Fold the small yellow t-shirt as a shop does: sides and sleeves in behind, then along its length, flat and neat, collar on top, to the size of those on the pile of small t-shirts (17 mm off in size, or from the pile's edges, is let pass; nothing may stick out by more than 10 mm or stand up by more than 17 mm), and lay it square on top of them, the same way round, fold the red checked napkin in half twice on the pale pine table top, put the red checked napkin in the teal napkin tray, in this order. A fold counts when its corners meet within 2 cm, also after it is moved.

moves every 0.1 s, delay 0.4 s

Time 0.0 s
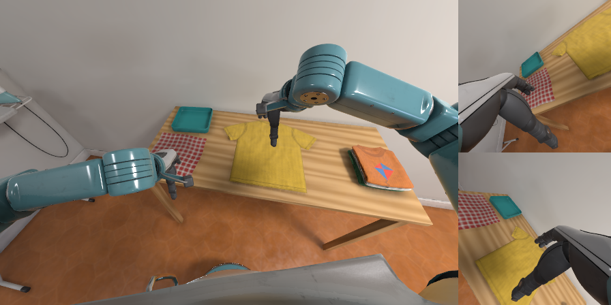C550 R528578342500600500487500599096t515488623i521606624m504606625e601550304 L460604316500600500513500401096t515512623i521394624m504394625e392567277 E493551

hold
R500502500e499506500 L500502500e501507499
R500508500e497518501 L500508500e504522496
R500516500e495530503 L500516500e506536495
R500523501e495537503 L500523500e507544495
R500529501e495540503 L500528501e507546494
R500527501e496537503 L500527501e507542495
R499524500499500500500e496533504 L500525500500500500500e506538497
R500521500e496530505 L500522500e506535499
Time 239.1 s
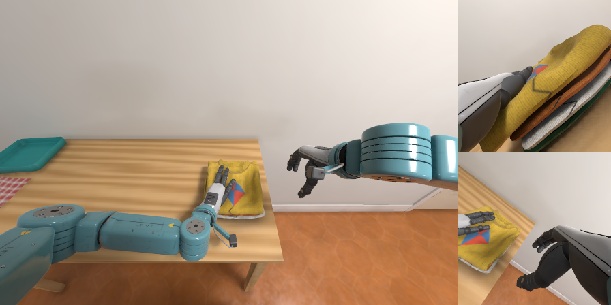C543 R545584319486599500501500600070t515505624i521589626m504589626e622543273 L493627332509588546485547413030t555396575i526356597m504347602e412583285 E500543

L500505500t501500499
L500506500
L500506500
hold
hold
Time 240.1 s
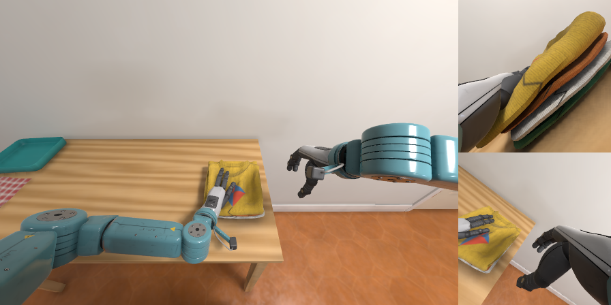C543 R545584319486599500501500600070t515505624i521589626m504589626e622543274 L493631332509588547485547413030t555396574i526356596m505346601e413585284 E500543

L499488500
L500487500m499500500e499493505
L500487500i499500500m500499499
L501488500t499500500m501499499
L500488501
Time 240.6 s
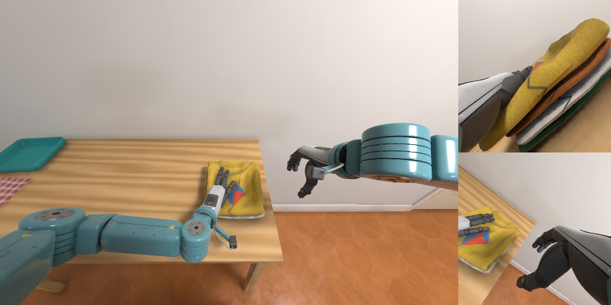C543 R545584319486599500501500600070t515505624i521589626m504589626e622543273 L493627331509588546485547413029t556396574i527357597m504348604e412584285 E500543

L500487500
L500487500m500500499
L500488500
L500488500
L500491500
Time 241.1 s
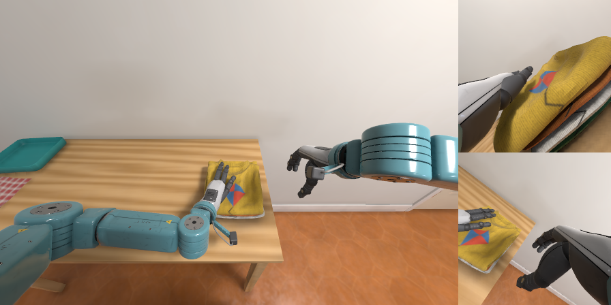C543 R545584319486599500501500600070t515505624i521589626m504589626e622543273 L493621331509588546485547413029t555396574i526357597m505347603e412581286 E500543

hold
hold
hold
L499501501
L497502502500499500500
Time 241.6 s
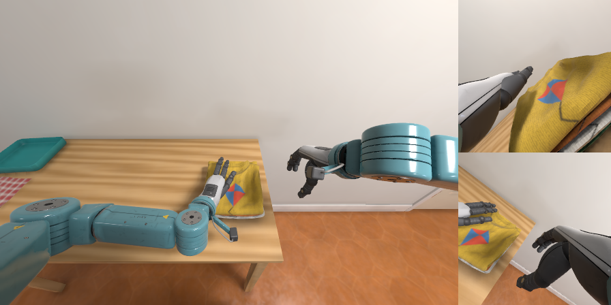C543 R545584319486599500501500600070t515505624i521589626m504589626e622543273 L493616331509588546485547413029t555396574i526357597m505347602e411580287 E500543

L496503503500498500500e500498501
L496503503500498501500
L496503503500498501500
L496503502500498500500
L496503502500498500500
L496503503500498500500
L496503503500498500500
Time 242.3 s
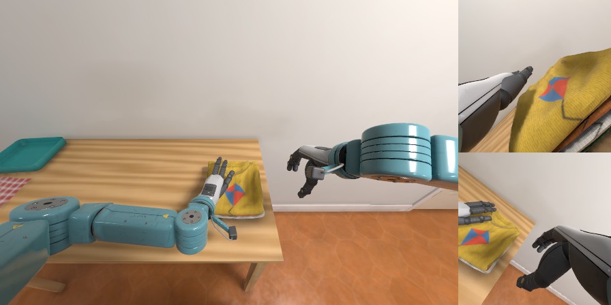C543 R545584319486599500501500600070t515505624i521589626m504589626e622543273 L491617333507588546487547413029t555396574i526357597m505347602e411579288 E500543

L496503503500498500500
L495503503500497500500
L495503503
L496504502500498500500
L496504502501498500500
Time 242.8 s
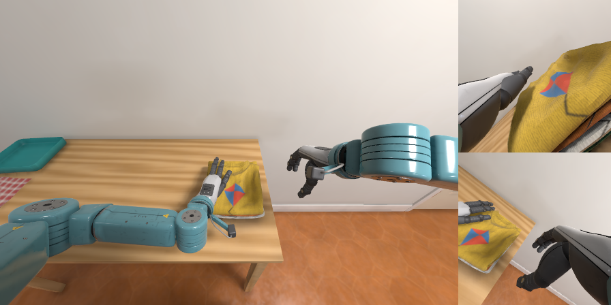C543 R545584319486599500501500600070t515505624i521589626m504589626e622543273 L489619334505588546490547412029t555396574i526357597m505347602e411580287 E500543

L497503503500498500500
L496503503500498500500
L496503502500498500500
L496504502500498501500
L496503503500498501500
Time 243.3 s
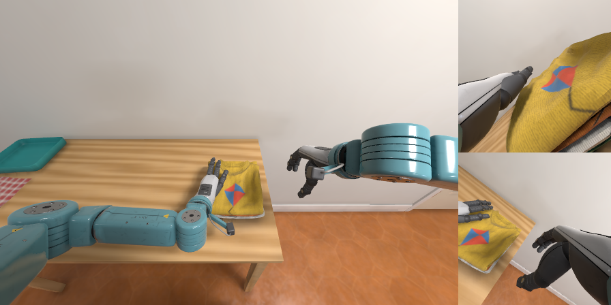C543 R545584319486599500501500600070t515505624i521589626m504589626e622543273 L487621336503588547494547412029t555396574i526357597m505347602e410581286 E500543

L496503503500498500500
L497504502
L500505500
L501506500
L501506500
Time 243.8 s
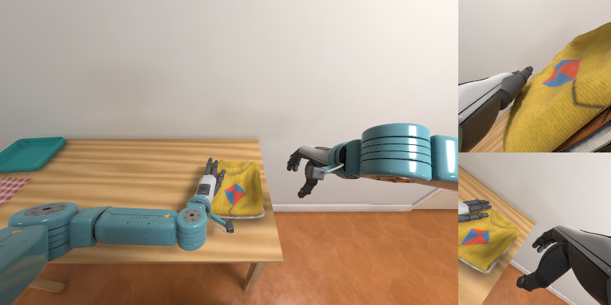C543 R545584319486599500501500600070t515505624i521589626m504589626e622543273 L485622337501588547497547412029t555396574i526357597m505347602e410582285 E500543

L500506500e502500501
L500506500
L500506500
L501506500
L501506500
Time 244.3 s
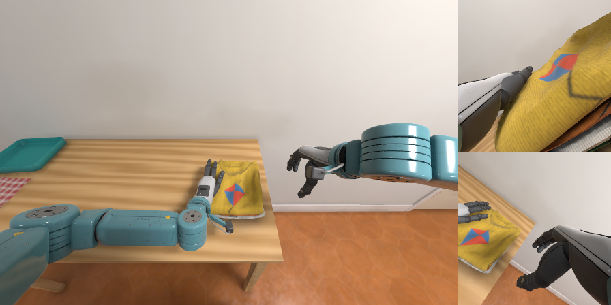C543 R545584319486599500501500600070t515505624i521589626m504589626e622543273 L484625337501588547497547412029t555396574i526357597m505347602e411583285 E500543

L501506500
L501506500
L501505500
L501506500
L501506500t501500500
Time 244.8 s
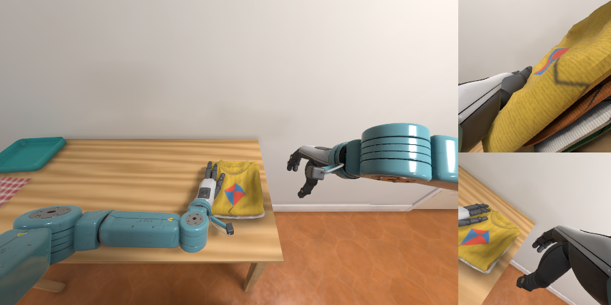C543 R545584319486599500501500600070t515505624i521589626m504589626e622543273 L485628337501588547497547412029t555396574i526357597m505347602e411584285 E500543

L501505500
hold
hold
hold
hold
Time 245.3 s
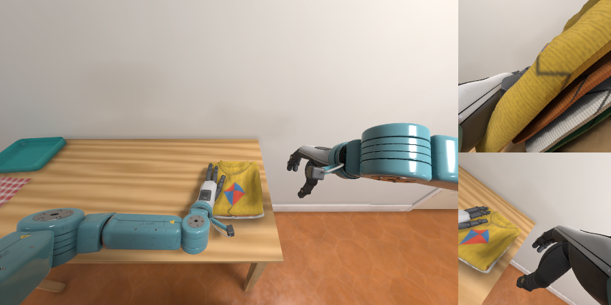C543 R545584319486599500501500600070t515505624i521589626m504589626e622543274 L485631337501588547497547412029t555396574i526357597m504347601e412585284 E500543

hold
Lt500500501
L500500500
L500496500t500500501
L500492500t497499500
L500490500
L500490500t501500500
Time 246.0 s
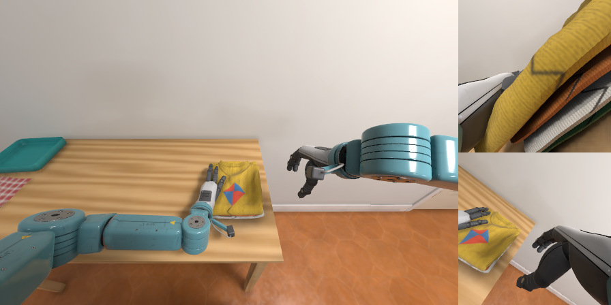C543 R545584319486599500501500600070t515505624i521589626m504589626e622543274 L485631337501588547497547412030t556396574i526357597m504347601e412585284 E500543

L500489500e499494505
L500489501
L500490501t498499500
L501490500t497499500
L508489498t497499500
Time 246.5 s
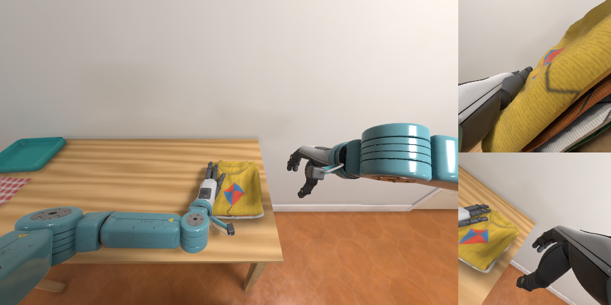C543 R545584319486599500501500600070t515505624i521589626m504589626e622543273 L485626337501588547497547412030t556396575i526357597m504347601e412583285 E500543

L515490496500501500500t499500500
L519491494t502501500
L520491494500501500500
L520490495500501500500e517499507
L517491496500501500500e515497507
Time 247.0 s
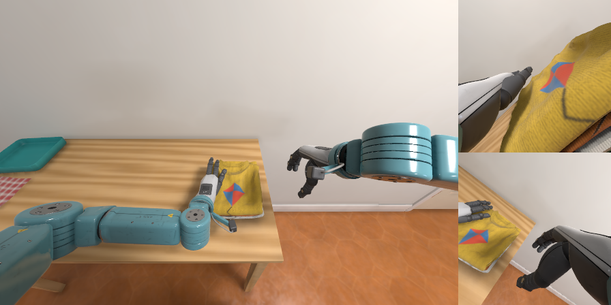C543 R545584319486599500501500600070t515505624i521589626m504589626e622543273 L488621336501588547497547412029t553395574i526357597m504347601e414582287 E500543

L510495497
hold
hold
L500500500
Rt500502500
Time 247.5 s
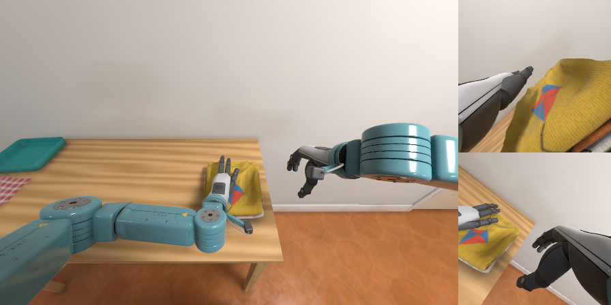C543 R545584319486599500501500600070t515505624i521589626m504589626e622543274 L497617334502588547496547412030t556396574i526357597m504347601e421582290 E500543

R497502502t500505500i500496500m500495500 L496495499497500500500
R492504505500500499500t500504500 L490487497494499500500
R489506508i500496500 L486480495491498500500
R488506509500500499500t500504500i500499500m500499499 L484479495490498500500
R488506508500500499500t500510500i500496500m500498499 L485480495490498500500
R488506508t499500500i500499500m501500500 L485480495491498500500
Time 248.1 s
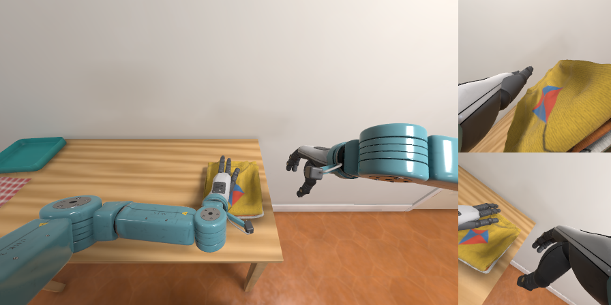C543 R543585320486599500500500600063t515508624i521586626m504586626e621544275 L495614333502590543496543410030t556396574i526357597m504347601e419581290 E500543

R487506508500500499500t500497500 L483480497490499499500e487485504
R486506509m500501500 L481480500488500498500
R484506509 L479480502487500496500
R484506509500500499500e484500514 L479480502487500495500
R484506508 L480480502487501495500
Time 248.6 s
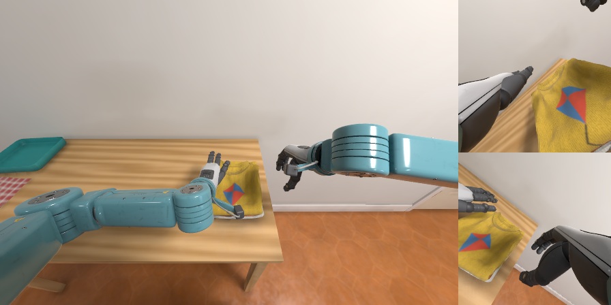C543 R537588324488599500501500600057t515512624i521584626m504584625e614546283 L487604330501596527499527404030t556396574i526357597m504347601e413575291 E500543

R484505509 L480480502487501496500
R488505506 L485485501491500497500
R494502503 L493492500496500498500
hold
hold
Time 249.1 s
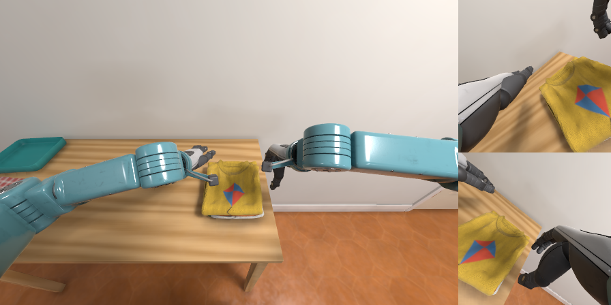C543 R528591329489599500501500600060t515509624i521584626m504584625e606547290 L476592330510600502499502400030t556396574i526357597m504347601e403567290 E500543

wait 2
Lt512510505i499505506m500503503
Lt523535522i498513513m500514513
Lt512565540i496528523m500526519
Lt476587545i496528520m500537519
Lt445584530m500529512
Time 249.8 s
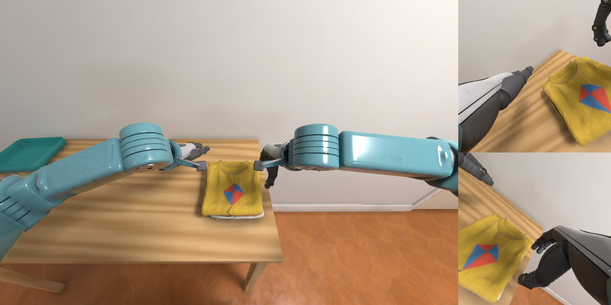C543 R527592330489599500501500600060t515509624i521584626m504584625e605548291 L475591330511599500499500400030t556397575i526357597m504347602e401566289 E500543

Lt449552512i498513506m500519505
Lt470530499i499507503m500510501
Lt490513497
Lt492507498
Rt501500500i500501500
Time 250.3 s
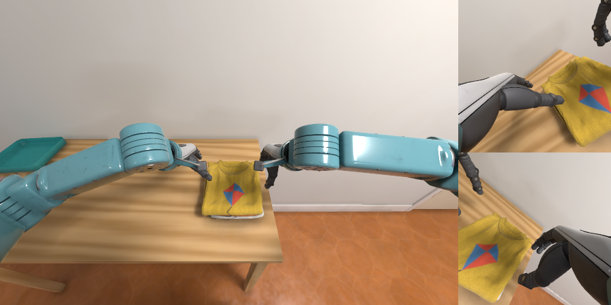C543 R527592330489599500501500600060t515509624i521584626m504584625e605548291 L475591330511599500499500400091t539494626i522389622m505386625e401566289 E500543

Rt519505501i501510499m500505501 Lt496500500
Rt544531493i502526495m500524501
Rt553556477i504545482m500548493
Rt535573459i505545476m500555482
Rt499569455i503528482m501542477
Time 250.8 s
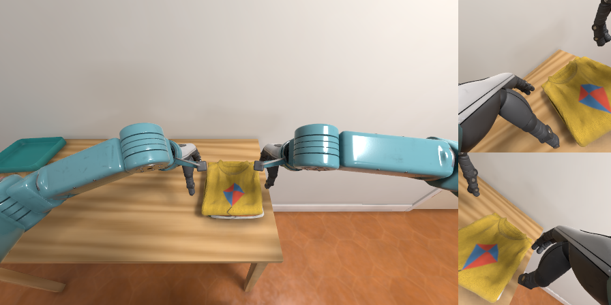C543 R527592330489599500501500600060t516509624i521585626m504585625e605548291 L475591330511599500499500400096t516513623i521394624m505394625e401566289 E500543

Rt485544469
Rt488519486i501507493m500509491
Rt492507496
R499503500502500499500t495503499
R492513501507499498500t495502501m500501499
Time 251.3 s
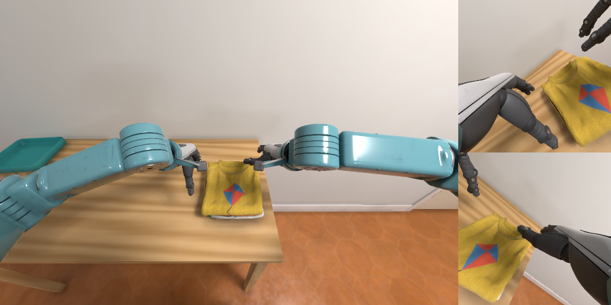C543 R527592330489599500501500600036t569591582i526637603m504647608e605548291 L475591330511599500499500400096t515513623i521394624m505394625e401566289 E500543

R484524502511498497500t497501500
R480529502514498497500
R479529501515498498500
R479529501515498498500t501500500e478522507
R481528502514499497500t501500500
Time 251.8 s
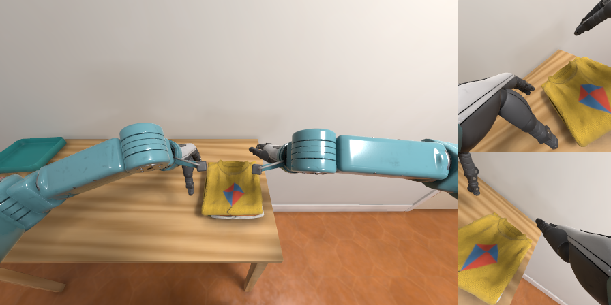C543 R524597330492599508499492600029t556604575i527643597m504653602e601551292 L475591330511599500499500400096t515513623i521394624m505394625e401566289 E500543

R483525502512499498500
R485522501509500499500t501500500
R486520502508500499500
R486520502508501499500t499500500
R486520502508501499500t497501500e480515500
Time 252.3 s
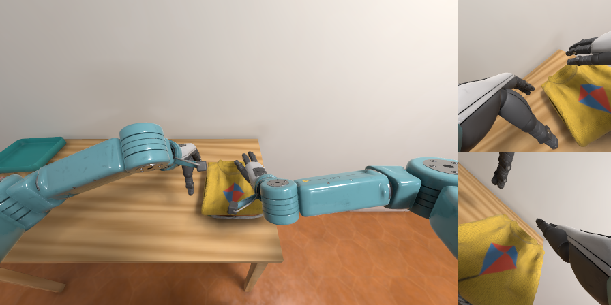C543 R515610332496595531496469595029t557604574i527643597m504653602e590563295 L475591330511599500499500400096t515513623i521394624m505394625e401566289 E500543

R488519502508500499500t496501500e482513499
R493511501t496501500
R498504500t501500500
hold
hold
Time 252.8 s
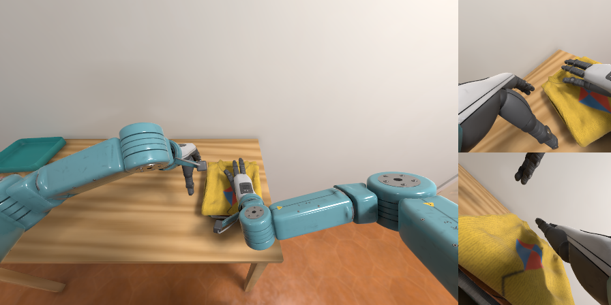C543 R508620334498590544496455589029t556604574i527643597m504653602e580572295 L475591330511599500499500400096t515513623i521394624m505394625e401566289 E500543

R500501500
R500503500
R500505500
R500505500
R500505500
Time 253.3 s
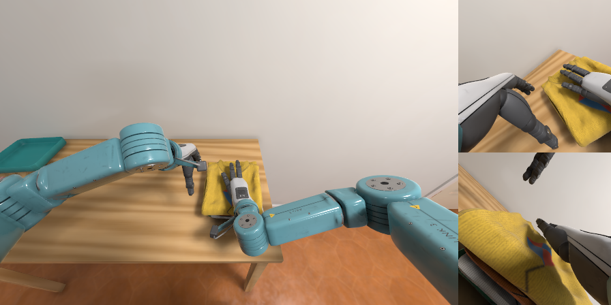C543 R506622334498588547495453588029t556604574i527643597m504653602e579573295 L475591330511599500499500400096t515513623i521394624m505394625e401566289 E500543

R500505500
R500506500
R500506500
R500506500
R500505500500501501500
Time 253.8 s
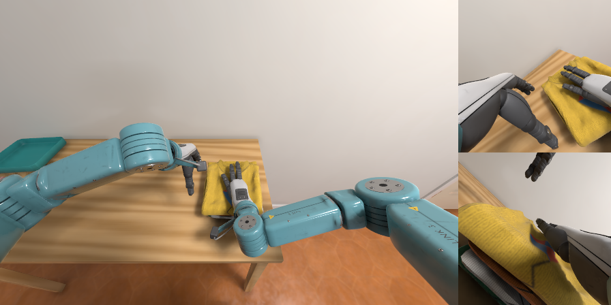C543 R506625334498588547495453588029t556604574i527643597m504653602e579574294 L475591330511599500499500400096t515513623i521394624m505394625e401566289 E500543

R499505500
R499506500500500500500
R500506500
R501505500
R500505500e498500501
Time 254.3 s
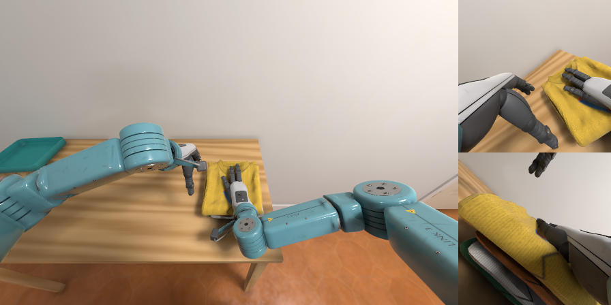C543 R506628334498588547497453588029t556604574i527643597m504653602e578576294 L475591330511599500499500400096t515513623i521394624m505394625e401566289 E500543

hold
R500501500
hold
hold
Rt500499501
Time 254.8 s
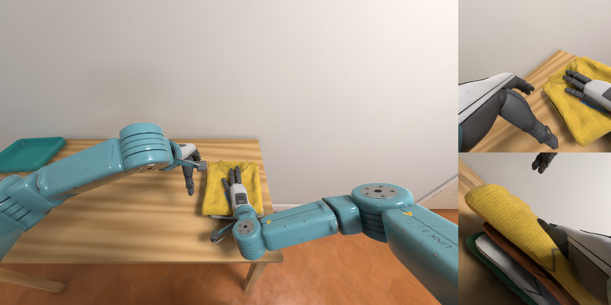C543 R506630334498588547496453588029t556604574i527643597m504653602e578576293 L475591330511599500499500400096t515513623i521394624m505394625e401566289 E500543

hold
hold
hold
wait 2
R500500501500499500500
R501501502
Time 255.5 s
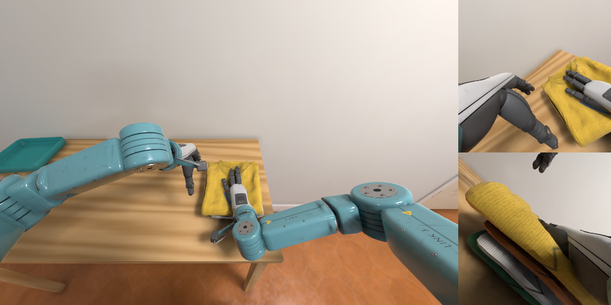C543 R506630334498588547496453588030t556603575i527643597m504653602e578576293 L475591330511599500499500400096t515513623i521394624m505394625e401566289 E500543

R501501502500499500500t500501500
R501500502500498500500
hold
R501500502500499500500t497501500
R500501502500499500500t495502500
R500501502500498500500
R501500501t501500500
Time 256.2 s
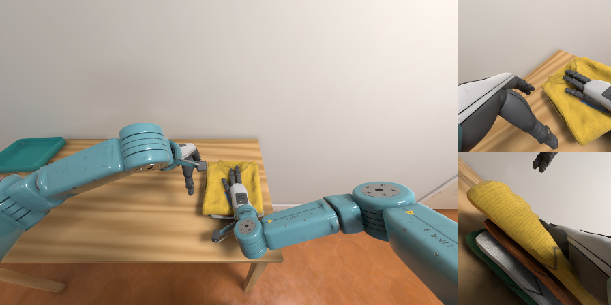C543 R507630335497588547494453588030t557604574i527643597m504653602e579576294 L475591330511599500499500400096t515513623i521394624m505394625e401566289 E500543

R501500501500499500500t501500500
R500500502500499500500
hold
Rt502499500
hold
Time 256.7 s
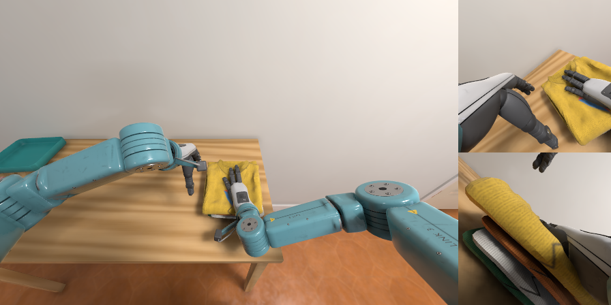C543 R507630335496588547492453588029t554605574i527643597m504653602e580575294 L475591330511599500499500400096t515513623i521394624m505394625e401566289 E500543

hold
hold
R501495500
R501490500
R500487500
R499487500e501492504
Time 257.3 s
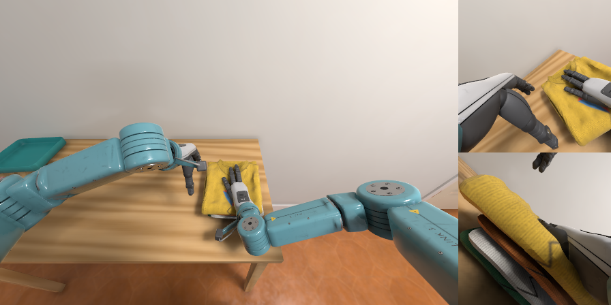C543 R507630336495588547491453588029t556604574i527643597m504653602e580575294 L475591330511599500499500400096t515513623i521394624m505394625e401566289 E500543

R500487500t499500500e501491504
R502487500499500500500
R510481498495500501500
R519475496491501502500
R524472496489501502500
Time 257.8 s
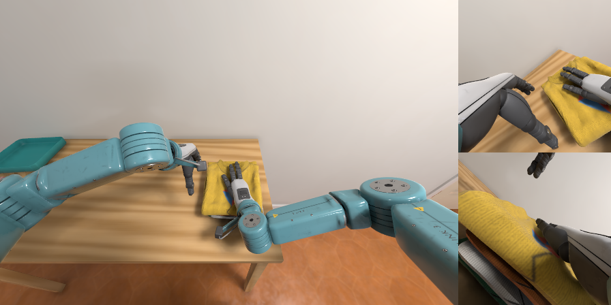C543 R507625336495588547491453588030t556604574i527643597m504653602e582572295 L475591330511599500499500400096t515513623i521394624m505394625e401566289 E500543

R525472495489501502500e529473497
R525472495489501502500
R524473496488501502500
R521475497488502502500
R517477498489502502500
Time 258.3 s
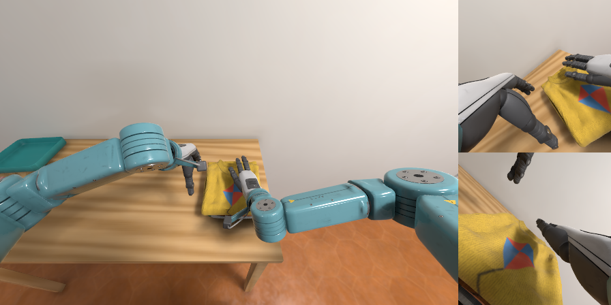C543 R515614334493593535493464593030t555604574i527643597m504653602e593562294 L475591330511599500499500400096t515513623i521394624m505394625e401566289 E500543

R514478498489502502500
R514478498488502503500
R514479498488502503500e514480492
R513480498489502502500e512481493
R508487498
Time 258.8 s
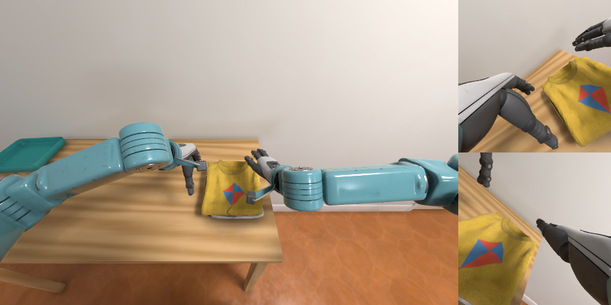C543 R526600331490598516497484599030t555604574i527643597m504653602e605550290 L475591330511599500499500400096t515513623i521394624m505394625e401566289 E500543

R503495499498501501500
hold
hold
hold
Rt503498501i500499501
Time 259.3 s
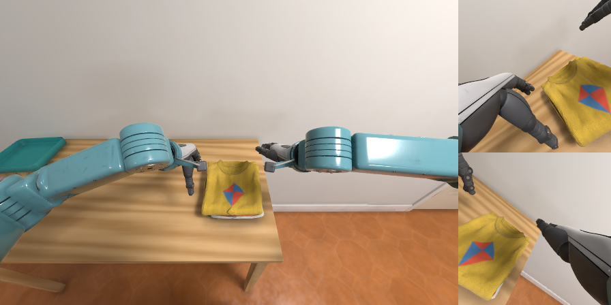C543 R531592329486599500500500600030t555604574i527643597m504653602e610544287 L475592330511599500499500400096t515513623i521394624m505394625e401566289 E500543

Rt519481512i498491510m500494507
Rt522453530i496479518m500482515
Rt500424544i495470522m500466520
Rt457409540i496472517m500465516
Rt445427522i498483509m500475509
Rt458458505i499491504m500485503
